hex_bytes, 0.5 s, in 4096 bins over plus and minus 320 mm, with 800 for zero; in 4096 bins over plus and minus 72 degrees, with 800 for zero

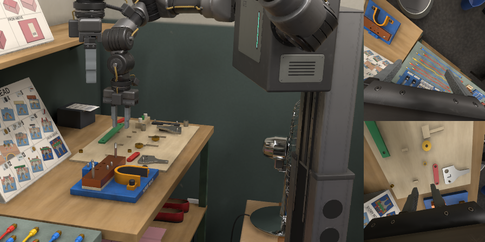R -191 541 1806, 0 100 -1, 97 0 -25, 32. L -194 244 1210, 0 100 0, 16 0 -99, 110. Base. Camera 665, 1 28 96, 100 -3 0

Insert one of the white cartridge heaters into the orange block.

B5F786828800800800B5D800800800800800800000800800800
